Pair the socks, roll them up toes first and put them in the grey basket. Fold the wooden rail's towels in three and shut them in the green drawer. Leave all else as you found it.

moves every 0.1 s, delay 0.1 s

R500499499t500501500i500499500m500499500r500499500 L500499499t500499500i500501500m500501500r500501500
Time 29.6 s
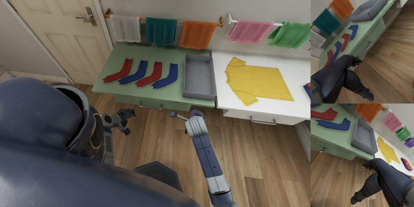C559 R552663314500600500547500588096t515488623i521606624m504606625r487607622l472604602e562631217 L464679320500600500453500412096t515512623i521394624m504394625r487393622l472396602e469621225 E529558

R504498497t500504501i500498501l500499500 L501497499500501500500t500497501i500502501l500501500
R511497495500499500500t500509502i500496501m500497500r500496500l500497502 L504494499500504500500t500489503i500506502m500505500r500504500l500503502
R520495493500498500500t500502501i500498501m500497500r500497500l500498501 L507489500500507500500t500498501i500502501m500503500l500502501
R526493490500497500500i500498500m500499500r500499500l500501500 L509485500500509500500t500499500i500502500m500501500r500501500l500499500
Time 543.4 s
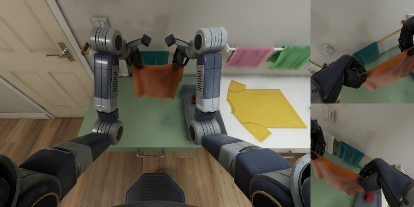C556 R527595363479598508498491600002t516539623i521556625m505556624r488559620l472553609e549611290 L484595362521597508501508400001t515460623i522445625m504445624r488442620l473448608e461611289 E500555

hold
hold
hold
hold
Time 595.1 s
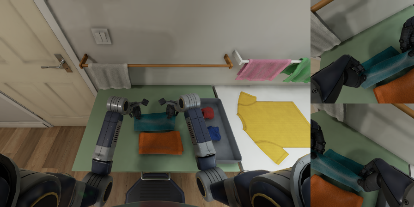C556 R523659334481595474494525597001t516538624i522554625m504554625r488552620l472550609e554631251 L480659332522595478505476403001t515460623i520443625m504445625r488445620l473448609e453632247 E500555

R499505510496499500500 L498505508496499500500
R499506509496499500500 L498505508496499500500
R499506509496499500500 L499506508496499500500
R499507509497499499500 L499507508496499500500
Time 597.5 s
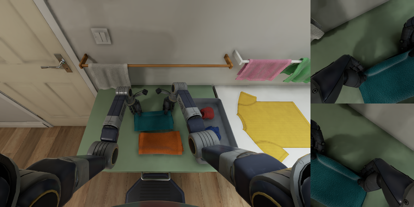C556 R520682354484585450491549587001t516538624i522554625m504554625r488552620l472550609e549618281 L478682350525586456510452413001t515461624i522444625m504445625r488445620l473449609e456624272 E500555

L500500499500500500500
hold
hold
hold
R500500500500499500500 L500499500
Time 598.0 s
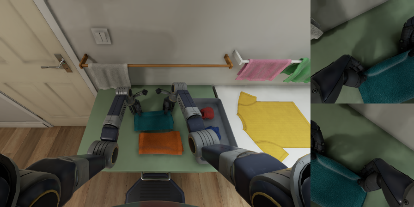C556 R520683355484586451491549587001t516538624i522554625m504554625r488552620l472550609e549618281 L478683350526586456510452413001t515461624i522444625m504445625r488445620l473449609e456624272 E500555

R500500501
R500499502 L500499500500499500500
R500498503500499500500 L500499500
R500498503 L500499501
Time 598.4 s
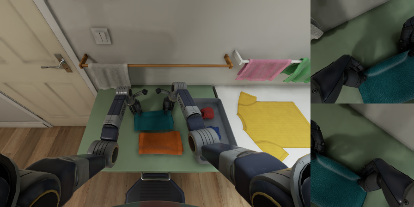C556 R520683356485585450490549587001t516538624i522554625m504554625r488552620l472550609e549617282 L478683351526586456510452413001t515461624i522444625m504445625r488445620l473449609e456623272 E500555

R500499504500499500500 L500499501499499500500
R499499504 L500499501
R499499503
R500499502500499500500 L500499500
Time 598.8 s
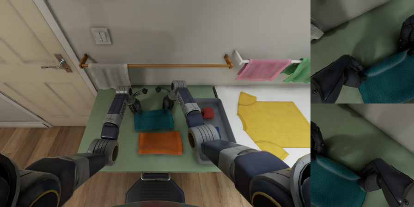C556 R520683358485585450489549587001t516538624i522554625m504554625r488552620l472550609e548615285 L478682351527585455511451414001t515461624i522444625m504445625r488445620l473449609e456623273 E500555

R500499501 L500499500
hold
R500499499
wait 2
R500499499502500500500 L500499499502499500500
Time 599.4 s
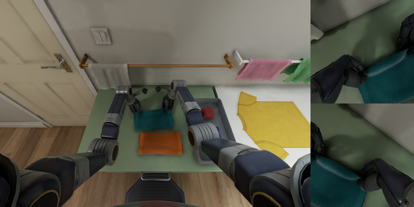C556 R520683359486585450488549586001t516538624i522554625m504554625r488552620l472550609e548614286 L478682352526585455511451413001t515461624i522444625m504445625r488445620l473449609e456623274 E500555

R500499499505500500500i498487495r500501500 L500499499505499501500
R500499498507500501500t501517494i498491496m501496498r499502501l500502500 L500499499507500501500t502483493i498510496m500504498r500499501l499498500
R500499498509500501500t500506499i498499499m500501500r499505501l499506500 L500499499509500501500t501495499i499503499m500499500r500497501l498493500
R500499498510500501500t499498500i499504500m500504500r499506501l499508500 L499499499510500501500t500503501i499499500m500497501r500497501l499491500
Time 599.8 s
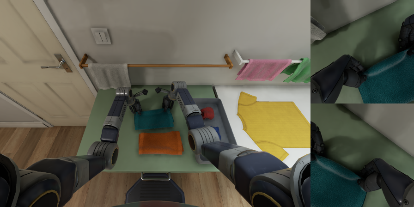C556 R520683359485588455488543589001t516538624i522554625m504554625r488553620l473550609e549617282 L478682352526588461512457411001t515461624i522444625m504445625r488444620l473449609e456624270 E500555

R500499499511500502500t499496501i500505500m500505500r500506501l500509500 L499499500511500501500t500506501i500497500m500495501r500496501
R500499499511500502500t499494501i500505500m500505500r500505500l500507500 L500499500511500501500t500507500i500496499m500495500l500494500
R500499500510500501500t499494500i500505499m500505500r500504500l500507500 L500500500510500501500t500506500r500498500l501496500
R500500500508500501500i500503500r500504500l500506500 L500500501508499501500t500505500i500496500m500497500r500496500l501495500
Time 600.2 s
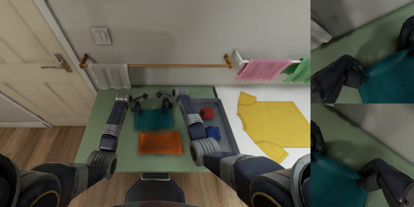C556 R520683360483594472487526596012t515533625i521561626m504560625r487560621l472561609e551624272 L477682353524594477513474404012t515467624i521440625m504439626r488440622l472439609e455628261 E500555

R500500501506500501500t500497500i500502500m500503500r500503500 L500500501507499501500t500504500i500496501m500496500r500495500l500495500
R500500501506500501500t500497500i500503500m500503500r500504500l500504500 L500500501506500501500t500503500i500496501m500496500r500495500l500495500
R500499502506500501500t500496500i500504500m500504500r500505500l500504500 L500500501506501501500t500503500i500497500m500496500r500496500l500496500
R500500501506500501500t500496500i500504500m500504500r500505500l500505500 L500500501506500501500t500504500i500496500m500496500r500496500l500496500
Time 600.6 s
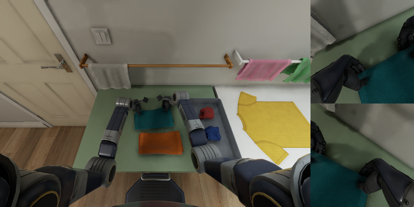C556 R519683361482597482487516598021t515529624i521564625m504565625r487565621l472567609e551626268 L477683355523597487514484402021t515471624i521435626m504435625r488435622l473433609e455630257 E500555

R500500501506500501500t501497500i500504500m500504500 L500500501506500501500
R500500501505500500500t501496500i500504500m500504500r500504500l500504500 L500499502505500500500t500504500i500496500m500496500r500496500l500496500
R500500502504500500500m500503500l500503500 L500500502504500500500
R499499503504500501500t500495500i500504500m500504500r500504500l500504500 L499500503503500501500t500505500i500495500m500495500r500495500l500495500
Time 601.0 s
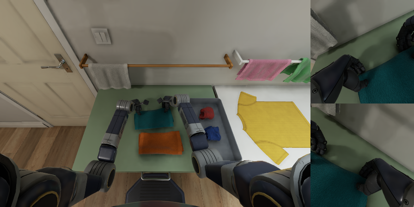C556 R519683362481598489487508599030t515524624i521570625m504570625r487570621l472572609e552627266 L477683356522597495513492401030t515476624i521431626m504430625r488430622l473428609e455630255 E500555

R499499503503500501500t500496500i500504500m500504500r500503500l500504500 L499499503503500501500t500503500i500497500m500497500r500497500l500497500
R500499502503500500500t500494500i500505500m500505500r500505500l500505500 L500498502504500500500t500506500i500495500m500495500r500495500l500495500
R500498501504501500500t500495500 L500498500504500500500i500497500m500497500r500497500l500497500
R500494499506502501500t500496500 L500494499505501500500i500497500l500497500
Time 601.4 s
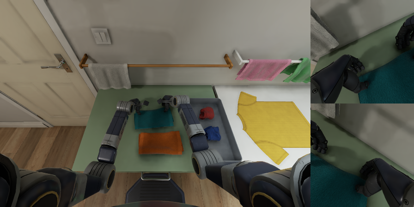C556 R519683364480598494487503599041t515518624i521575625m504575625r487575621l472577609e552627265 L477683357521598500513497401040t514481624i521426626m504425626r488425622l473423609e454631253 E500555

R501489497507502501500t500499500 L501489498507502501500t501500500i500499500l500499500
R501484497507503501500t500501500 L501484498508503501500
R501482497507503501500t500502500r500497500l500497500 L501482497508503501500t500498500i500501500m500501500r500503500l500503500
R501482496507502500500t500506500i500498500m500499500r500494500l500494500 L500482497507502500500r500501500l500501500
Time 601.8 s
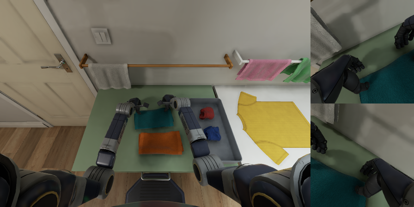C556 R519679364479598504490494599044t515516624i521576625m504576625r487577621l472578609e553629260 L477678358520598508510506401043t515482624i521424626m504424626r488424622l473421609e454631250 E500555

R500483495507502500500t500503500m500498500r500498500l500498500 L501483496506502500500t500499500r500501500l500502500
R500484495507503500500t500506499i500497500 L501484495506503500500t500495499i500503499m500502499
R501485494506502500500t500501500m500498500r500501500l500501500 L501485493507503501500t500498500i500502500m500502500r500501500l499502500
R501484492506502501500t500503500m500499500 L501484492507502501500t500496500i500503500
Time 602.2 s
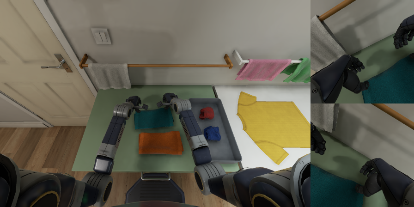C556 R520670363479596516494482598037t515522624i521573625m504574625r487574622l472575609e554631252 L477670356520596519506518402038t515479624i521426625m504426625r488425622l473424609e453632243 E500555

R500484491507502501500t500499500i500499500m500498500r500499500l500499500 L501484491506502500500t500500501m500502500r500502500
R500486491506502500500t500503500i500498500m500499500 L501485491506502500500t500496500i500502500l500501500
R500487491505502500500t500499500i500499500m500498500r500499500l500499500 L501487492506502500500t500499500m500501500
R500489493505502500500t500503500i500499500m500499500r500499500 L500490493504502500500t500501500r500501500
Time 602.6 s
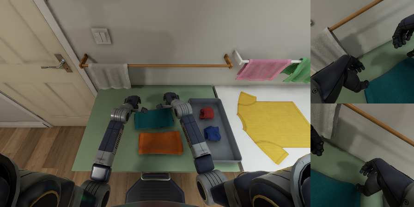C556 R520664360479594526497473596034t515523624i521572625m504572625r487573621l472575609e555632246 L478664353520594527503527404033t515476625i521429625m504428625r488427622l472425609e452632237 E500555

R500493495t500499500 L500493495503501500500t500502500
R500496497502500500500 L500496497
R500498498
R500500499500500500500
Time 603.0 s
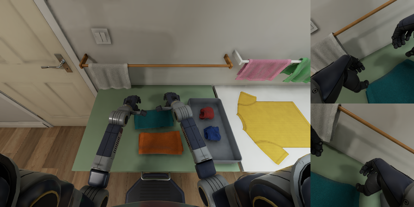C556 R520661358479593530499469595033t515523624i521571625m504572625r487572621l472574609e556632244 L478661352520593531502531405034t515478624i521429625m504428625r488428622l472426609e452632235 E500555

hold
hold
L500499499 B499506500
B498517500
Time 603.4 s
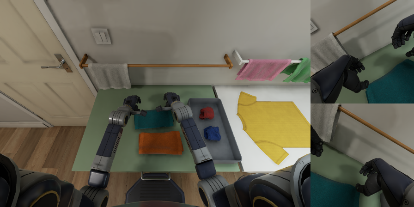C556 R520661358479593530499469595034t515523624i521571625m504572625r487572621l472574609e556632244 L478661352520593531502531405034t515478624i521429625m504428625r488428622l472426609e452632235 E500555

B496529500
B495539500
B493548500
B493555500
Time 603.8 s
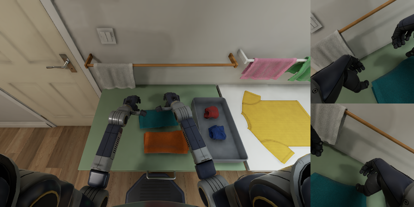C556 R519661358479593530499469595034t515523624i521571625m504572625r487572621l472574609e554632244 L477661352520593531502531405034t515478624i521429625m504428625r488428622l472426609e450632235 E500555

R500499499 B492559500
B492561500
B492560500
B492558501
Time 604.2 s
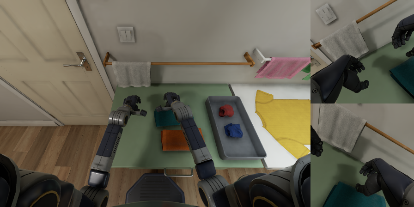C556 R520661358479593530499469595034t515523624i521571625m504572625r487572621l472574609e552632243 L478661352520593531502531405034t515478624i521429625m504428625r488428622l472426609e448632235 E500555

B492553501
B494546500
B495537500
B496526500
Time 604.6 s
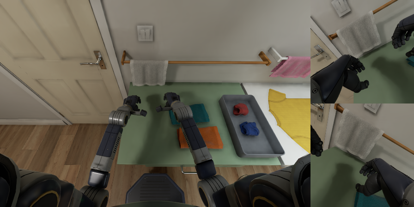C556 R521661358480593530499469595034t515523624i521571625m504572625r487572621l472574609e555632244 L479661352521593531502531405034t515478624i521429625m504428625r488428622l472426609e451632235 E500555

B498515500
hold
hold
hold
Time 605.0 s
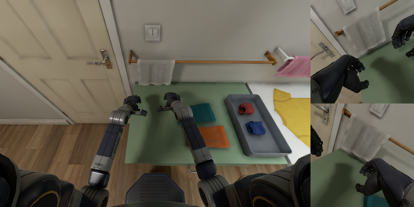C556 R521661358479593530499469595034t515523624i521571625m504572625r487572621l472574609e557632244 L479661352520593531502531405034t515478624i521429625m504428625r488428622l472426609e453632236 E500555

hold
hold
hold
hold
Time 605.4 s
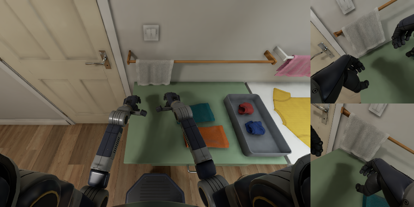C556 R520661358479593530499469595034t515523624i521571625m504572625r487572621l472574609e556632244 L478661352520593531502531405034t515478624i521429625m504428625r488428622l472426609e452632235 E500555

hold
hold
R501495501501500500500l500499500 L501495502501500500500l500501500
R502490504502500500500r500499500 L502490506502500500500t500499500r500501500
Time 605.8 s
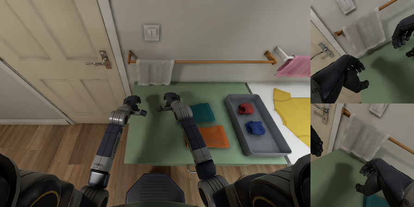C556 R520661358479593530499469595034t515523624i521571625m504572625r487572621l472574609e555632244 L478661352520593531502531405034t515478624i521429625m504428625r488428622l472426609e452632236 E500555

R503485507503500500500t500504500i500498500m500499500 L502485510503500500500m500501500
R503481509503500500500t500501500i500499500m500498500r500499500l500499500 L503481514504500500500r500501500l500501500
R504478511504500500500t500504500i500498500m500499500r500499500 L504478516504500500500t500495499i500503500m500502500
R504477513505500500500t499500500i500499500m500499500r500499500l500498500 L504477517504500500500t500498500i500502500m500502500r500501500l500502500
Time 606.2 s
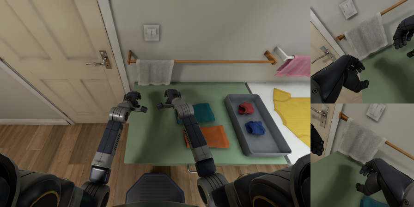C556 R521654362479592534499465594030t515525624i521570625m504570625r487571621l472573609e555632247 L479654358520591535502536407033t515477624i521429625m504429625r488429622l472427609e452632241 E500555

R503478513504500500500t500503500i500498500r500499500 L503478517504500500500t500496500i500502500
R503478513504500500500t500499500i500501500r500499500 L503478517505500500500t500502500r500502500l500502500
R504477514505500500500t500504500i500498500m500499500r500499500l500499500 L503477517505500500500t500501500m500501500r500501500
R503477515505500500500t500499500i500501500m500501500r500498500l500499500 L503477517505500500500t499500500r500501500l500501500
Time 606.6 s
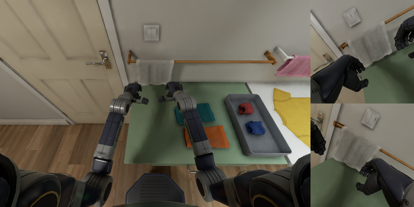C556 R522644369479589540499459591028t515526624i521569625m504570625r487570621l472572609e554631252 L480644366520589541502542409028t515475624i521431625m504431625r488431622l472429609e453631249 E500555

R503477515505500500500t500504499i500498500m500499500l500499500 L503477518504500500500t500494499i500502499
R502478515504500501500t500499500i500501500m500501500l500498500 L502478518504501500500t500498500i500501500m500502500r500501500l500501500
R502478515504500501500t500504500i500498500m500499500 L501478518505501500500t501497500i500502500r500501500
R502478515505500500500t500499501m500497500r500499500 L501478518505500500500t500501501r500502500l500502500
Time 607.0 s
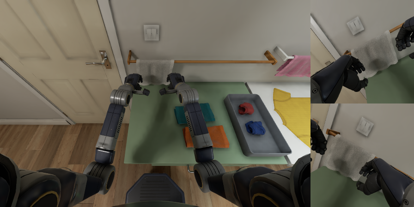C556 R523635375479586545499453588025t515528624i521568625m504569625r487568621l472571609e553630257 L481635373520587546501546411024t515472624i521433625m504432625r488431622l472429609e454630255 E500555

R502478516505500500500t500503500i500498500m500499500 L502478517505500500500t500498500
R501478516505500500500t500499500m500498500r500498500l500499500 L501478517505500500500t500501500i500499500
R500478516505500500500t500499500i500499500m500498500 L500478518504500500500i500501500m500501500r500501500l500501500
R500478517505501500500t500499500i500498500m500497500r500498500l500498500 L500478519505500500500t500501500i500499500m501500500r500502500l500502500
